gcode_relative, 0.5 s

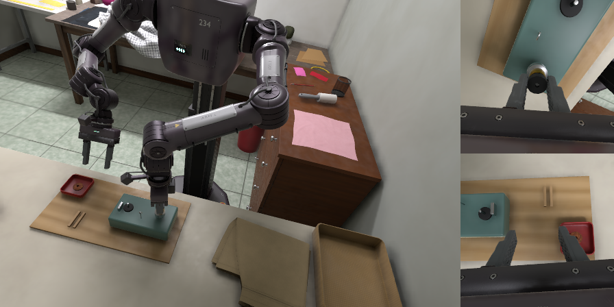R 455 -180 168, 53 10 -84, 18 -98 0, 60. L 491 65 121, 0 0 -100, -88 -47 0, 27. Camera 937 317 840, -73 -11 -67, -30 94 17

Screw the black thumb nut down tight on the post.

T2 G91 G1 X0.0 Y0.0 Z0.0 A-0.1 B0.0 C-59.7 S19.0
